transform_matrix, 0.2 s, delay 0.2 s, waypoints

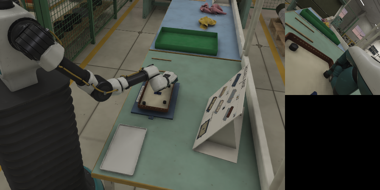R 689 -207 852, 49 13 -86, 79 37 50, 0, tips 21 44 80, 17 51 126, 6 43 75, -10 40 66, -22 38 60. Base. Camera -282 -1039 1687, 55 60 -58, 75 -66 3
matrix: -0.381 0.786 0.487 0.689 0.921 0.368 0.127 -0.207 -0.080 0.497 -0.864 0.852; gripper: 0.000; thumb: 0.021 0.044 0.080; index: 0.017 0.051 0.126; middle: 0.006 0.043 0.075; ring: -0.010 0.040 0.066; little: -0.022 0.038 0.060
base: 0.000 0.000 0.000

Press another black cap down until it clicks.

matrix: -0.389 0.797 0.463 0.684 0.918 0.376 0.124 -0.209 -0.075 0.473 -0.878 0.855; index: 0.019 0.038 0.120; ring: -0.010 0.040 0.067
base: 0.000 0.000 0.001
